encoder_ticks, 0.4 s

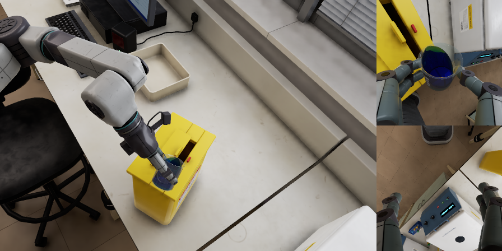R joints 144 7 -106 70 141 -101 -29, 491 10 548, 0 0 -100, 0 100 0, 126, tips 0 -75 146, 12 74 147, -12 74 147. L joints 55 89 -35 114 -90 70 -23, 503 380 346, 58 -16 -80, 50 -71 50, 50, tips 0 34 146, 12 -32 147, -12 -33 146. Torso joints 356. Camera 525 86 976, 1 57 -82, 98 17 13
3684,2123,846,2842,3651,896,1718,126,0,-75,146,12,74,147,-12,74,147,2672,3064,1651,3345,1026,2843,1788,50,0,34,146,12,-32,147,-12,-33,146,356

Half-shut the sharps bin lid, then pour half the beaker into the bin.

3684,2124,846,2843,3651,896,1718,126,0,-75,146,12,74,147,-12,74,147,2658,3076,1642,3315,1101,2819,1767,35,0,17,142,12,-19,144,-12,-20,144,356
